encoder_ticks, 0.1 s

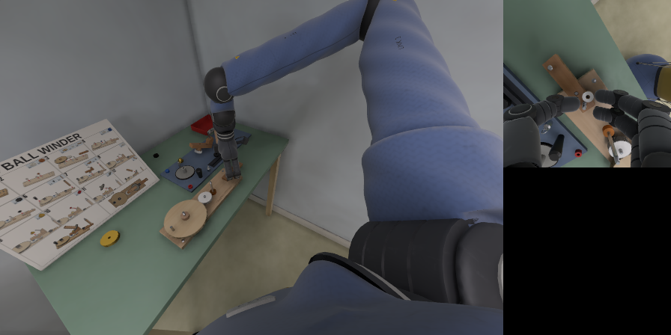R joints 119 39 -121 126 -68 11 0, 615 -186 56, -1 1 -100, -99 13 1, 21, tips 0 -22 158, 15 21 160, -15 21 160. Torso joints 588. Base. Camera 129 -42 577, 63 -32 -70, -45 -89 0
3397,2493,675,3480,1277,2176,2050,21,0,-22,158,15,21,160,-15,21,160,588,0,0,2048

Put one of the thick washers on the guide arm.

3390,2491,673,3479,1280,2168,2049,21,0,-23,158,15,21,160,-15,21,160,588,0,0,2048
